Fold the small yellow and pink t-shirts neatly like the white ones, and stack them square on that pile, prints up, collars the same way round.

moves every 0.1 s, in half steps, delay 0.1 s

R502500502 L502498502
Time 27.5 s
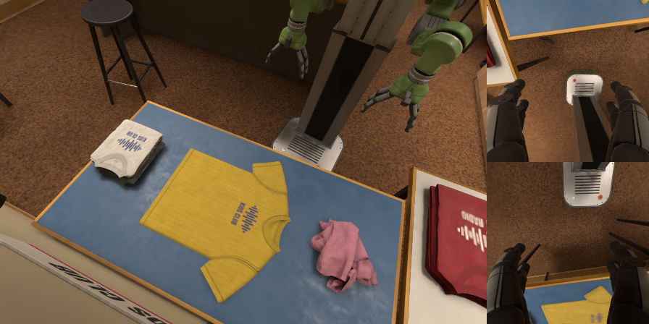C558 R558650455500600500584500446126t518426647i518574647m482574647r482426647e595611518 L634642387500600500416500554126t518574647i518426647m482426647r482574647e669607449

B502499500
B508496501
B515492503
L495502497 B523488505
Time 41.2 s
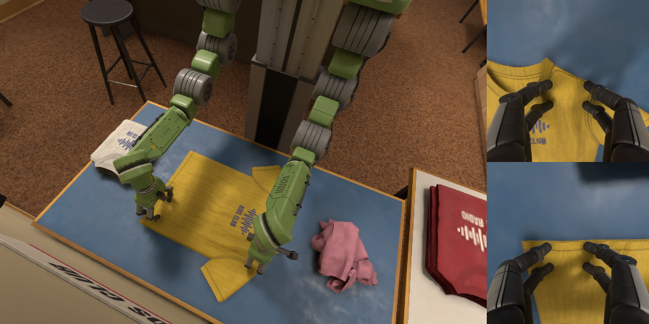C558 R447695326500600500541500591049t518468647i518532646m482532646r482468646e477631397 L530695288500600499459499409047t518531647i518468646m482468646r482533646e564641357

Rt500518495i500475493m500475493r500525493 Lt500485496i500523494m500523494r500476494
R500502502t500520493i500471490m500472490r500528490 L502504502t500483495i500526492m500525492r500474492
R500502502t500513497i500483495m500483495r500518495 L502502502t500488497i500517495m500517495r500483495
Rt500504501i500496501m500496501r500504501 L502500502t500495500i500505500m500505500r500495500
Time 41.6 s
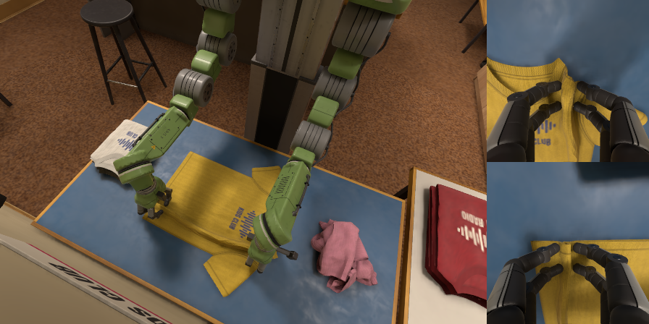C558 R447696326501600500541499591010t518484642i518511641m482511641r482489641e477631397 L530696288500600500459500409014t518518643i518488642m482487642r482513642e564641357

Rt500499503i500504504m500501503r500499503 L502502502t500500502i500497504m500499503r500501503
R502500502i500505504m500502503r500498503 L502502502t500502503i500495504m500497503r500503503
Rt500498502i500505503m500503502r500497502 L502504502i500495503m500497503r500503503
Rm500503502r500497502 L502506502m500497502r500503502
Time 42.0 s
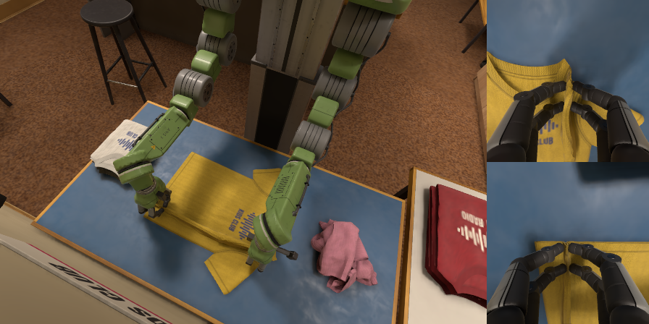C558 R447696326500600500541500591005t518487644i518509643m482509643r482490643e477631397 L530696288500600499459499409006t518513644i518491643m482490643r482511643e564641358

R500504502t500498502i500503502m500503502r500497502 Li500496502m500497502r500503502
Ri500503502m500503502r500497502 L502508502
Rt500497502i500504502m500504502r500496502 Lt500503502i500496502m500496502r500504502
R502506502t500493502i500508502m500507502r500493502 Lt500506502i500492502m500492502r500508502
Rt500489501i500512501m500511501r500489501 Lt500510501i500488502m500488502r500512502
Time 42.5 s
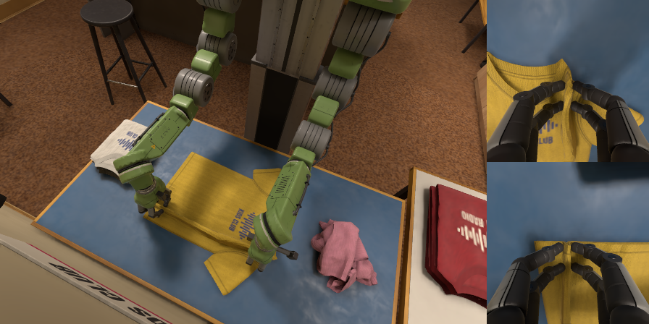C558 R447696326500600500541500591010t518486645i518512645m482513645r482487645e477631397 L530696288500600499459499409009t518514645i518488644m482488644r482512644e564641357

R502506502t500489501i500512501m500512501r500488501 L502508502t500511501i500487502m500487502r500512502
R502506502t500490501i500511501m500511501r500489501 Lt500509501i500488502m500488502r500511502
Rt500493501i500509501m500509501r500491501 Lt500506501i500489502m500489502r500510502
R502504502t500494501i500508501m500508501r500492501 L503508505t500504501i500490502m500491502r500509502
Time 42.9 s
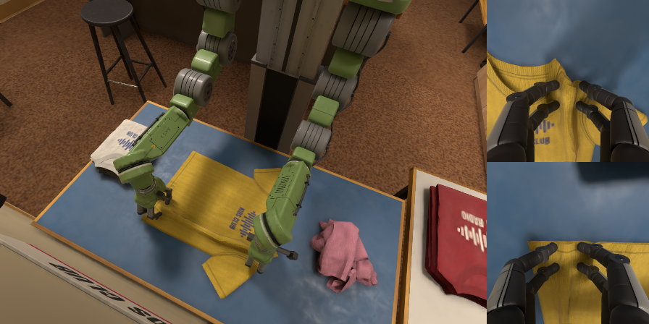C558 R447696326500600500541500591031t518476646i518523646m482523646r482477646e477631397 L530696288500600499459499409030t518525646i518478645m482478645r482522646e564641357

Rm500507501 Lm500492502
Rt500501500i500499500m500498500r500502500 L503508505t500499500i500499501m500499501r500501500
Rt500510498i500486497m500485497r500515497 L501508504t500491498i500511498m500511498r500488497
Rt500519494i500473491m500473491r500527491 Lt500483495i500523493m500523493r500476492
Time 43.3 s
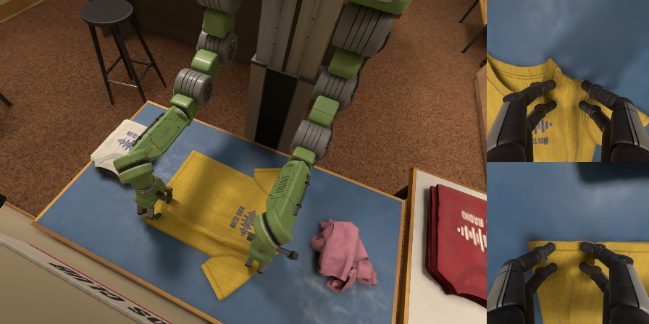C558 R447695326500600500541500591035t518475646i518526646m482525646r482475646e477631397 L530695288500600499459499409037t518527647i518474646m482474646r482526646e564641357

Rt500522491i500469487m500469486r500531486 L502506502t500478491i500531487m500530487r500469487
Rt500515495i500479492m500479491r500521491 Lt500482494i500524490m500524490r500476490
R500500502t500506499i500494499m500491497r500510497 L502500502t500493499i500509498m500511497r500489497
Rt500502501i500499502m500496500r500505500 L502502502t500498501i500503501m500505500r500495500
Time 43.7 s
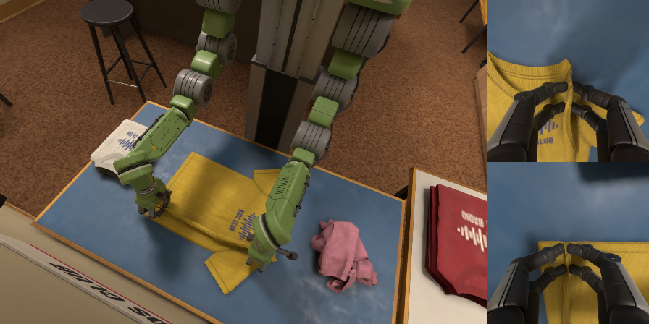C558 R447696326501600500541499591001t518489642i518506640m482508641r482492642e477631397 L530697288500600500459500409002t518511642i518493641m482491641r482508641e564641357

R502502502t500500501i500501502m500498501r500502501 Lt500499501i500501501m500503501r500497501
R502504502t500499501i500502502m500500501r500500501 Lt500500501i500500502m500501501r500499501
Rt500499502i500504503m500501502r500499502 L502506502t500501501i500498502m500499501r500500501
Rt500498502i500504503m500502502r500498502 L502508502t500501501i500498502m500499501r500501501
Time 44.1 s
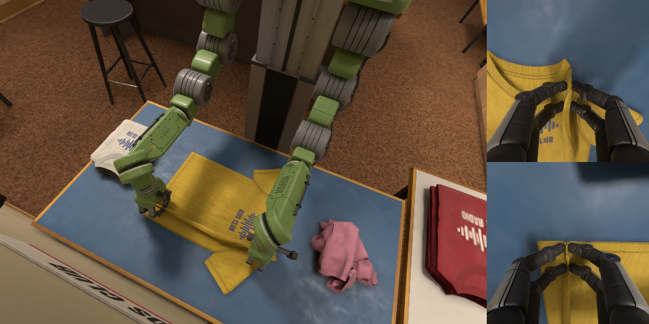C558 R447696326500600500541500591003t518489644i518508643m482509643r482491644e477631397 L530696288500600499459499409003t518512644i518492643m482491644r482509644e564641357

Ri500504502m500503502r500497501 Lt500502502i500497502m500498502r500502502
Rt500497501i500504501r500497501 Li500496502m500497502
Rt500495501i500506501m500505501r500495501 L502508502t500504502i500494502m500495502r500505502
Rt500493502i500508502m500508502r500492502 L502508502t500507501i500491502m500491502r500508502
Rt500493502i500508502m500509502r500492502 Lt500507501i500490502m500491502r500509502
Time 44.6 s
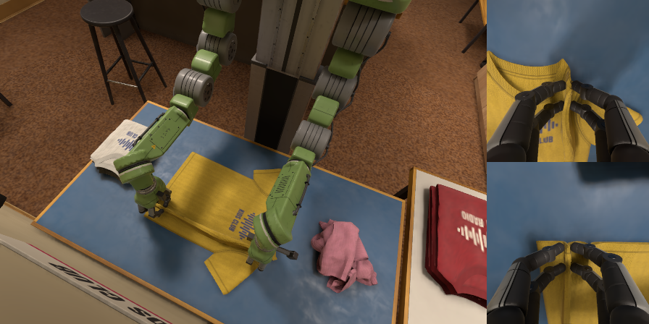C558 R447696326500600500541500591009t518487645i518513645m482512645r482488645e477631397 L530696288500600499459499409007t518513645i518489645m482489645r482511645e564641357

Rt500493502i500507502m500508502r500492502 L501506504t500507501i500490502m500491502r500509502
Rt500494502i500507502m500507502r500493502 Lt500505501i500491502m500492502r500509502
R502506502t500497502i500504502m500504502r500496502 Lt500502501i500495502m500495502r500506502
Rt500498501i500502501m500501501r500499501 Lt500498500i500502500m500502500r500498500
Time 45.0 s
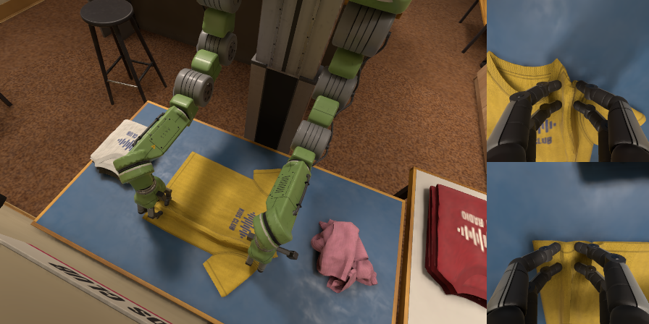C558 R447695326500600500541500591020t518482646i518518646m482518646r482482646e477631397 L530696288500600499459499409022t518520646i518482646m482482646r482518646e564641357

Rt500504498i500494498m500494498r500506498 Lt500492497i500510497m500510497r500489496
R501506504t500508497i500489496m500488496r500512496 L502508502t500487495i500518493m500517493r500481493
Rt500511496i500484494m500484494r500516494 L502506502t500483493i500524489m500524489r500475489
Rt500513495i500481492m500481492r500519492 Li500517492m500517492r500482492
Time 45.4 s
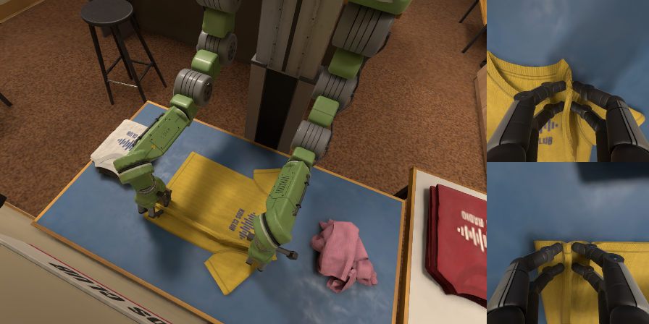C558 R447696326500600500541500591009t518487644i518512644m482511644r482489644e477631397 L530696288500600499459500409003t518511643i518492642m482491643r482509643e564641357

Rt500515493i500479490m500479489r500521489 Lt500487494i500518491m500520490r500480490
Rt500512495i500484492m500482491r500519490
R502502502t500516493i500479489m500477488r500524487 L502504502t500482491i500525486m500527485r500473485
Rm500476487 Lt500481490i500527484m500528483r500472483
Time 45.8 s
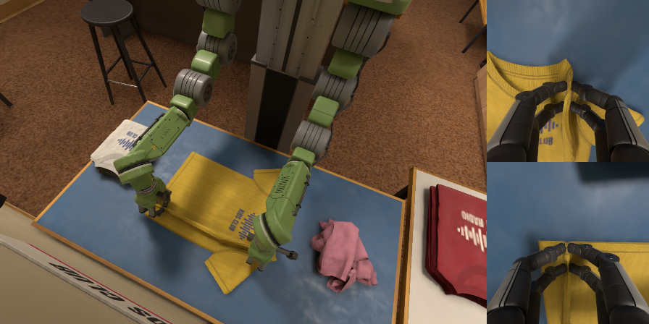C558 R447696326500600500541500591000t518491643i518506642m482508643r482492643e477631397 L530696288500600499459499409001t518510643i518493643m482491643r482508643e564641358

Lm500529483r500471483
R500504502t500515493i500479489m500478488r500524488 Lt500481490
Rt500513493i500481490m500479489r500522489 L502506502
R502506502t500512494i500482491m500481490r500520490 Lr500472483
Rt500517491i500476486m500474485r500526485 Lt500480490r500471483
Rt500518490i500474485m500473484r500528483
R500504502t500520489i500472483m500471482r500530481 L502504502
Rm500470482r500531481 Li500529483m500530482r500471482
L502506502t500480489
R502506502
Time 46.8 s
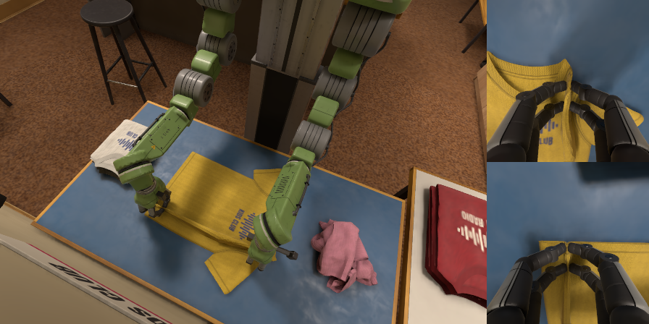C558 R447696326500600500541500591000t518492644i518507643m482508644r482492644e477631397 L530696288500600499459499409001t518510644i518492643m482491643r482508643e564641358

Ri500471482m500470481 Lr500470482
R502504502
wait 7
L502504502
R500498502 L502498502
R500490502 L502490502
R500478502t500521488 L502478500
R500466502 L502464500i500529482
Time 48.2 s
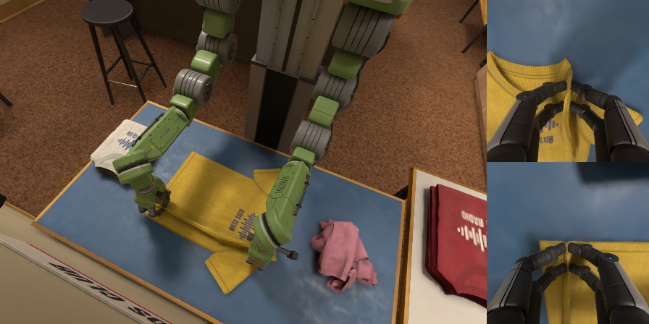C558 R447695326501600500541499591000t518492644i518506643m482508644r482492644e477631397 L530695288500600500459500409001t518510644i518492643m482491644r482508644e564641358

R500458502500500502500 L502456500
R500456500 L500454500
R500452498498500502500 L500452498
R498450498495498503500 L499450496498500502500
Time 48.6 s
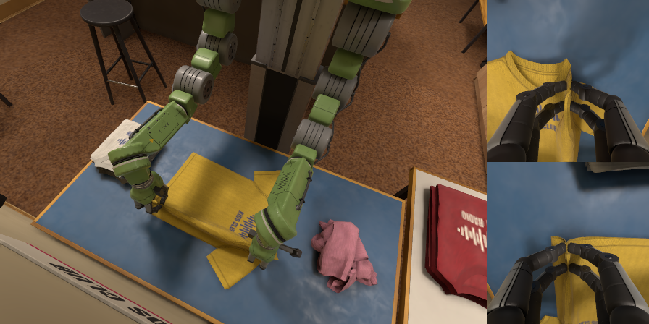C558 R446686326500600500541500591000t518492644i518506643m482508644r482492644e477628397 L530686288500600499459499409001t518510644i518492643m482491644r482508644e564638357

R496444497493500503500 L499446496493500505500
R497440495491500504500 L497440495491500504500
R496434491489500504500 L497434493491500504500
R496432489491500504500 L496430489491500504500
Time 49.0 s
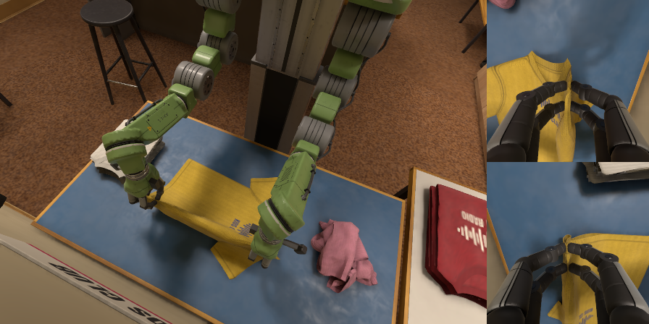C558 R446674324497600494541507591000t518492644i518506643m482508644r482492644e477625398 L529674286497600494459494409001t518510644i518492643m482491644r482508644e564635357

R494432489491500504500 L495432487491500504500
R495430487491500504500 L493430484491500504500
R493430486491500504500 L493430484491500504500t500479489
R493430484491500504500 L493430486491500504500
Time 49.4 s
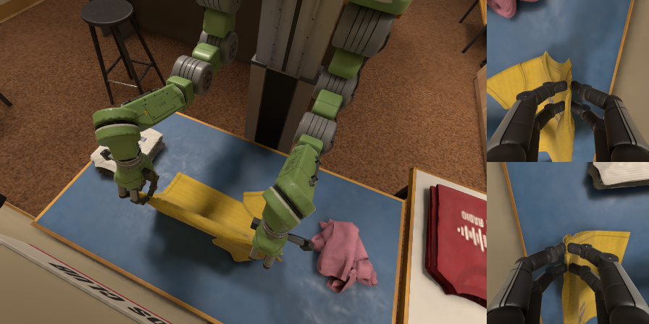C558 R444660321494599487541514590000t518492644i518506643m482508644r482492644e477620398 L528660283494599487459486410001t518510644i518493643m482491644r482508644e563629355

R493434486491500504500 L493434486491500504500r500470481
R495438487491500504500r500531480 L493436486489500504500m500531482
R495440487491500504500 L495440487489500504500
R493442486491500504500 L495442487491500504500r500469481
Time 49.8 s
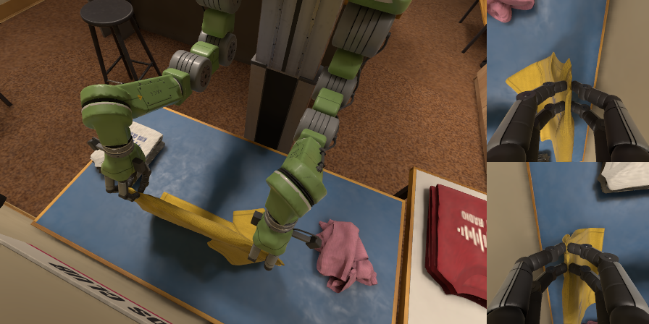C558 R443646317491598480540522589000t519492644i518506643m482508644r482492644e476615396 L526646279491598480460478411001t518510644i518492643m482492644r482508644e562623352

R493442484489500506500e496474489 L493442484491500504500
R493444484489500506500e498476491 L493444484489500504500m500531481
R493444484489500506500e496478489 L493444484489500506500i500530482
R493446486489500504500e495480487 L493446484489500506500t500478488r500468480
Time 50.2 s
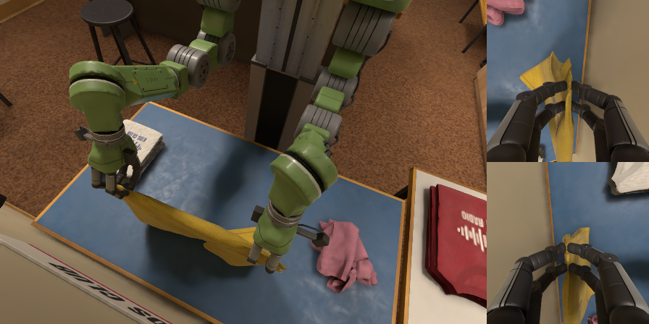C558 R441634313487595473539530587000t519492644i518506643m482508644r482492644e476609394 L524634275488596473461471413001t518510644i518493643m482492644r482508644e560617350

R493444484489500504500 L494446482489500506500
R492446482489500504500 L492448482489500504500
R492448482489500506500 L492448482489500504500
R492450482489500506500 L492448482489500506500
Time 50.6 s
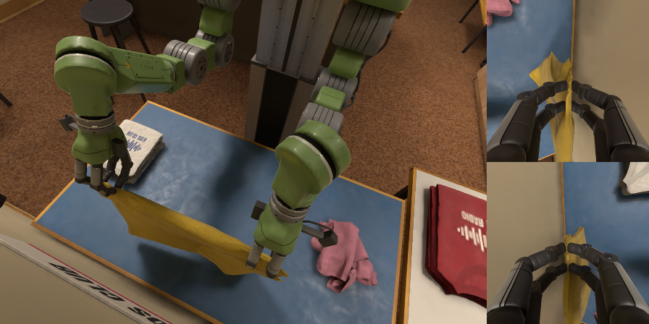C558 R439623309485593466538538584000t519492644i518506643m482508644r482492644e475605392 L522623271485593466462463415001t518510645i518493644m482492644r482509645e559613347

R492450480489500506500 L492448482489500506500
R492452480491500504500 L492452480489500504500
R493460484491500504500 L493462484491500504500
R496472491493500503500 L496472489
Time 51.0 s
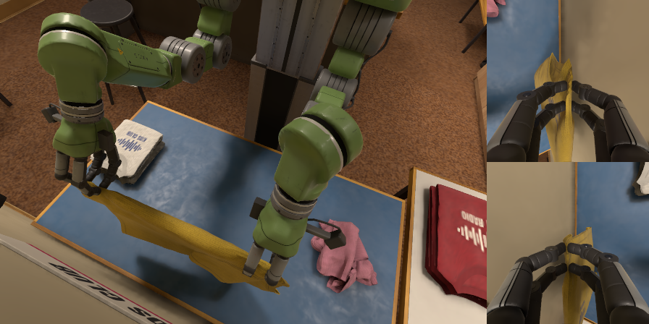C558 R437613304481589459537545581000t519492644i518506643m482508644r482492644e473601389 L520613266482590459463455418001t518510645i518493644m482492644r482509645e557608344

R498484498 L499484496
L500494502498500502500
hold
hold
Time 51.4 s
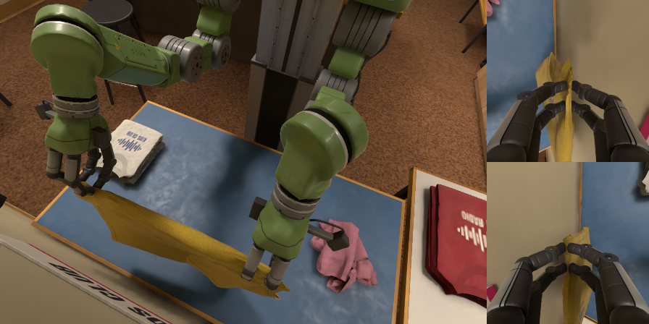C558 R436610303481588457536547581000t519492644i518506643m482508644r482492644e473599388 L519610265481588457464453419001t518510645i518493644m482492644r482509645e557607343

hold
L502498502
hold
hold
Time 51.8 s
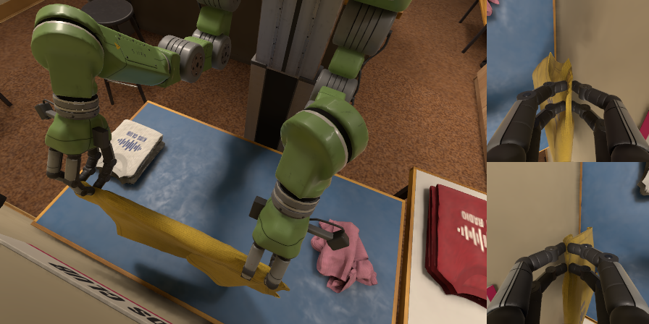C558 R436610303481588457536547580000t519492644i518506643m482508644r482492644e473599388 L519610265481588457464453419001t518510645i518493644m482492644r482509645e557607343

R502504509 L504502509
R505510513 L507508516
R510516522 L511516525500502500500
R512520529 L514518530
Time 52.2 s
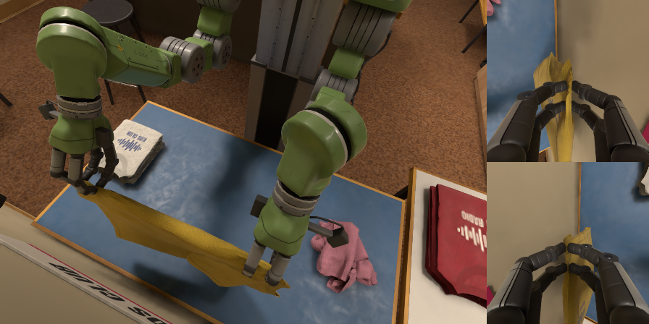C558 R437612304481588457536547580000t519492644i518506643m482508644r482492644e473601389 L520612266481588457464453419001t518510645i518493644m482492644r482509645e557608344

R514524532 L516522532
R513526533 L515524534
R513526533 L515526534
R513528533 L515526534
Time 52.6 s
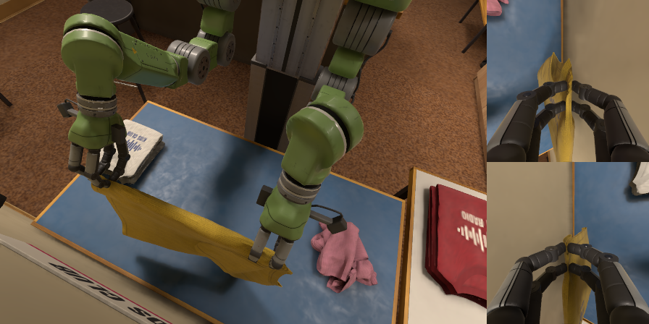C558 R439617311480588457536547580000t519492644i518506643m482508644r482492644e476607394 L523617273480588457463453420001t518510645i518493644m482492644r482509645e560614349

R515528534 L515528536
R517528536e512534529 L517528536
R516530538 L517528536
R516532538 L516530538
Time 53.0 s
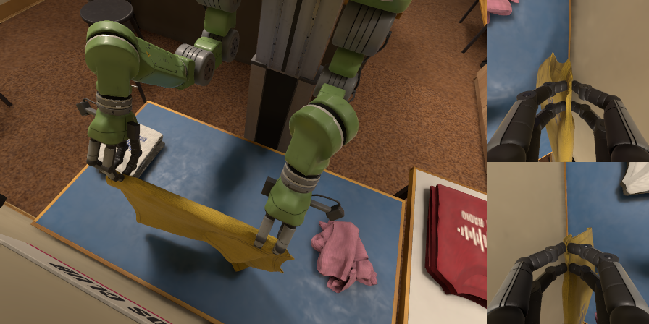C558 R443623318480588457536547580000t519492644i518506643m482508644r482492644e479613401 L526623280480588457463453420001t518510645i518493644m482492644r482509645e563621356

R516530538 L516530538
R518532539 L518534539
R518532539 L518532539
R518534541500500502500 L518534541
